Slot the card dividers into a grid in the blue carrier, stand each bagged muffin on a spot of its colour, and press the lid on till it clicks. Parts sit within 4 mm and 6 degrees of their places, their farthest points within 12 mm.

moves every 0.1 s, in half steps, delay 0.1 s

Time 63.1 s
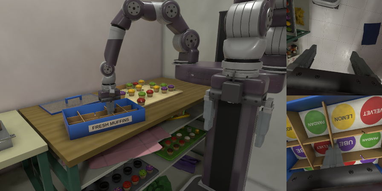C515 R457584449500600501413500450002e487465456 L545551335500600501572500430094e579442367

R502498501
hold
hold
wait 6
R502498501500500500540
R502498501500500500540
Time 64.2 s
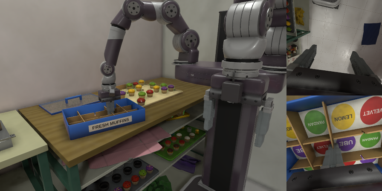C515 R457584449500600501413500450004e487465456 L545551335500600501572500430094e579441368

R502498501500500500540
R503498499500500500517
hold
hold
R502490501
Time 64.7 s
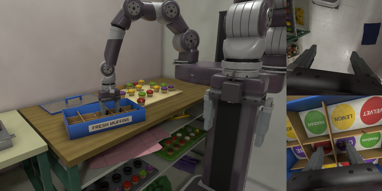C515 R457584449500600501413500450060e487465456 L545551335500600501572500430094e579441368

R502474501
R502450501
R502428501
R503424523499506502500
R502446567498518503500
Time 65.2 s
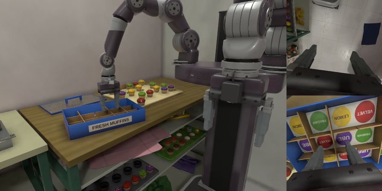C515 R457573450499600500413500450060e491458457 L545551335500600501572500430094e579441368

R498468607497528505500
R497486627499534506500
R498490637499536506500
R500492638498538508500
R499492640499538509500
